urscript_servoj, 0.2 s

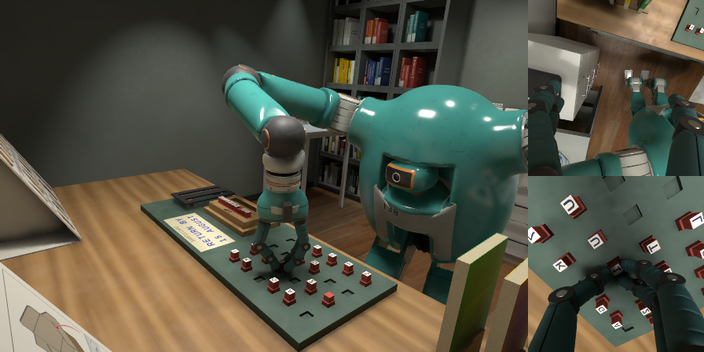R joints 126 55 -95 93 -73 77 104, 529 -108 40, -6 1 -100, -74 67 5, 7, tips 0 -12 146, 12 13 147, -12 10 147. L joints 150 96 -72 118 -46 115 -25, 329 277 322, 0 -1 -100, -1 -100 1, 126, tips 0 75 145, 12 -74 147, -12 -74 147. Torso joints 365. Base. Camera 1002 219 376, -75 -60 -29, -63 77 4
servoj([2.1917, 0.9592, -1.6663, 1.6316, -1.2755, 1.3448, 1.8107]) # right
rq_move(241) # right
set_thumb([0.000, -0.012, 0.146]) # right
set_index([0.012, 0.013, 0.147]) # right
set_middle([-0.012, 0.010, 0.147]) # right
servoj([2.6190, 1.6840, -1.2569, 2.0578, -0.8068, 2.0080, -0.4438]) # left
rq_move(0) # left
set_thumb([0.000, 0.075, 0.145]) # left
set_index([0.012, -0.074, 0.147]) # left
set_middle([-0.012, -0.074, 0.147]) # left
set_torso([0.365])
set_base([0.000, 0.000, 0.0000])

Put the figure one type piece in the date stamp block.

servoj([2.2017, 0.9657, -1.6606, 1.6335, -1.2672, 1.3572, 1.8094]) # right
rq_move(255) # right
set_thumb([0.000, -0.007, 0.143]) # right
set_index([0.012, 0.011, 0.145]) # right
set_middle([-0.012, 0.007, 0.145]) # right
